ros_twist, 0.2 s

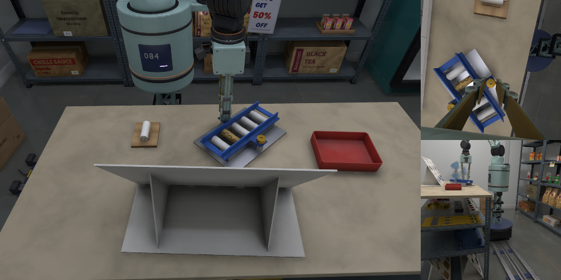R 475 254 924, 1 1 -100, -100 -2 -1, 33. Base. Camera 1178 183 1495, -70 3 -71, 3 100 1

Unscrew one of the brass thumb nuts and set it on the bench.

twist: {linear: {x: 0.000, y: 0.000, z: 0.000}, angular: {x: 0.00, y: 0.00, z: 0.77}}
gripper: {position: 0.021}
cmd_vel: {linear: {x: 0.000, y: 0.000}, angular: {z: 0.00}}
